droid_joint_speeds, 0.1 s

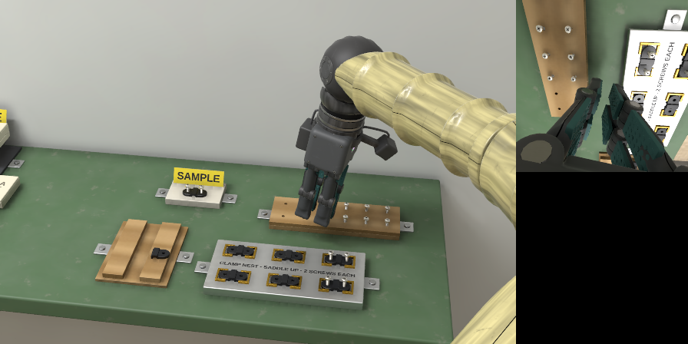R joints 104 25 72 75 -67 -76 -46, 896 -52 868, -1 17 -98, -100 -1 1, 13. Torso joints 495. Camera -6 -358 1533, 77 34 -54, 41 -91 0

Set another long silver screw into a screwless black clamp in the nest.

[-0.12, -0.28, 0.05, -0.53, 0.07, -0.18, -0.92, 0.88, -0.001]
